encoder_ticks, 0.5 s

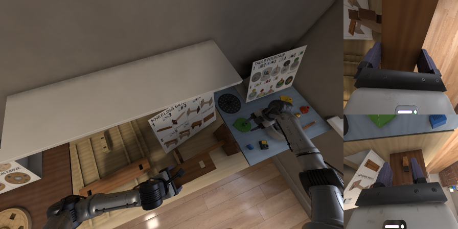R joints 16 48 -17 73 -109 91 65, 439 -477 162, -13 36 -93, -93 -37 -2, 45. L joints 12 29 -78 133 8 -75 12, 203 -12 201, 23 -49 -84, -94 -33 -6, 84. Torso joints 603. Base. Head -5 66. Camera 219 -5 889, 41 -4 -91, -9 -100 0
2234,2593,1857,2883,806,3085,2791,45,2189,2381,1164,3557,2145,1197,2189,84,603,0,0,2048,1992,2798

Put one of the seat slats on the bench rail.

2235,2591,1856,2879,805,3084,2788,45,2278,2115,1162,3389,2163,1000,2207,74,604,0,0,2048,1992,2798
